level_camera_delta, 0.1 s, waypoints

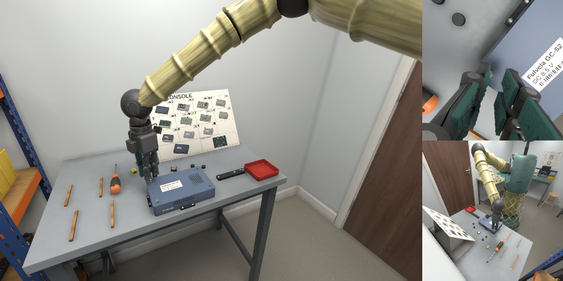R -207 384 541, 1 100 0, 75 -1 -66, 17. Base. Camera 472, 0 44 90, 100 -1 0

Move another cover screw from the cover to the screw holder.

R491508497500498500500 B500500500
